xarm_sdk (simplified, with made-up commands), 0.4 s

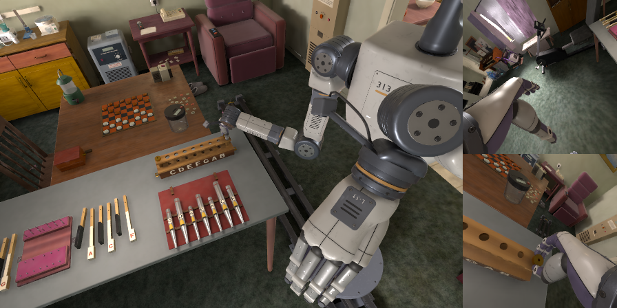R 202 -627 912, 1 0 -100, -46 -89 0, 18, tips 15 32 123, 24 65 125, 6 64 125, -10 40 58, -21 40 52. L 572 88 1416, 0 0 -100, -100 0 0, 96, tips 15 12 123, 21 -106 124, 4 -106 125, -13 -107 122, -28 -104 102. Base. Camera 748 147 1816, -40 -55 -74, -74 67 -10
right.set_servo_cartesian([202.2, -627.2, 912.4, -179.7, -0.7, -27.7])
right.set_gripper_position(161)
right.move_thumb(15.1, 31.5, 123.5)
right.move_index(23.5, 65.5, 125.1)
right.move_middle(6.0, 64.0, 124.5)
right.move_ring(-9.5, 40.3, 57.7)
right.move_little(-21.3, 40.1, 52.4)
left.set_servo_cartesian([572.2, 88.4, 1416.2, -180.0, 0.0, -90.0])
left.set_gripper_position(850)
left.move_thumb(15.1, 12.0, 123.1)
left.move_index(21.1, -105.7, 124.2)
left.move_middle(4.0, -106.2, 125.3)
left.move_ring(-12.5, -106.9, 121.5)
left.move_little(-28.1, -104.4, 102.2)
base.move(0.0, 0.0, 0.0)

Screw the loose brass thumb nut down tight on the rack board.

right.set_servo_cartesian([204.0, -628.4, 913.3, -180.0, -0.2, -73.2])
right.set_gripper_position(44)
right.move_thumb(15.7, 34.0, 122.6)
right.move_index(23.2, 64.5, 124.6)
right.move_middle(6.0, 63.0, 124.0)
right.move_ring(-9.6, 40.4, 57.3)
right.move_little(-21.2, 41.0, 51.6)
left.set_servo_cartesian([572.1, 87.9, 1416.4, -180.0, 0.0, -90.0])
base.move(0.0, -0.1, 0.0)
